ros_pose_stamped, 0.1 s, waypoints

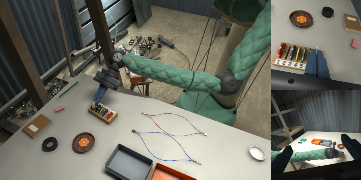R 725 -153 498, 25 97 -7, 97 -25 -1, 110. L 987 215 70, 66 43 -62, 55 -84 0, 2. Camera 1058 829 735, -27 -65 -71, -93 38 1
right_pose: {position: {x: 0.7246, y: -0.1526, z: 0.4984}, orientation: {x: -0.581, y: -0.444, z: -0.538, w: 0.419}}
right_gripper: {position: 0.1100}
left_pose: {position: {x: 0.9867, y: 0.2154, z: 0.0697}, orientation: {x: -0.862, y: -0.256, z: -0.419, w: 0.125}}
left_gripper: {position: 0.0023}

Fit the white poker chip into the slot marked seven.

right_pose: {position: {x: 0.7246, y: -0.1530, z: 0.4983}, orientation: {x: -0.581, y: -0.445, z: -0.538, w: 0.419}}
left_pose: {position: {x: 0.9867, y: 0.2154, z: 0.0617}, orientation: {x: -0.862, y: -0.254, z: -0.420, w: 0.127}}
left_gripper: {position: 0.0000}
